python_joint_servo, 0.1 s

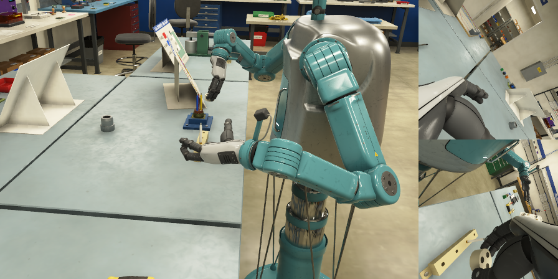R joints 30 47 -18 133 81 -84 -51, 370 -173 174, 37 6 -93, -17 99 0, 30, tips 15 23 124, 24 68 125, 7 68 125. L joints -24 24 53 127 105 -68 57, 332 354 249, 36 -93 5, -87 -32 38, 96, tips 15 12 123, 21 -106 124, 4 -106 125. Torso joints 362. Base. Camera 251 1213 619, 8 -91 -41, -100 -10 2
right.servo_j([0.521, 0.825, -0.310, 2.326, 1.419, -1.474, -0.891])
right.gripper.move(0.030)
right.move_thumb(0.015, 0.023, 0.124)
right.move_index(0.024, 0.068, 0.125)
right.move_middle(0.007, 0.068, 0.125)
left.servo_j([-0.412, 0.413, 0.924, 2.222, 1.840, -1.180, 1.001])
left.gripper.move(0.096)
left.move_thumb(0.015, 0.012, 0.123)
left.move_index(0.021, -0.106, 0.124)
left.move_middle(0.004, -0.106, 0.125)
torso.move(0.362)
base.move(0.000, 0.000, 0.000)

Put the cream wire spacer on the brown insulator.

right.servo_j([0.443, 0.891, -0.220, 2.329, 1.378, -1.421, -0.816])
right.gripper.move(0.015)
right.move_thumb(0.016, 0.036, 0.121)
right.move_index(0.023, 0.061, 0.123)
right.move_middle(0.006, 0.061, 0.123)
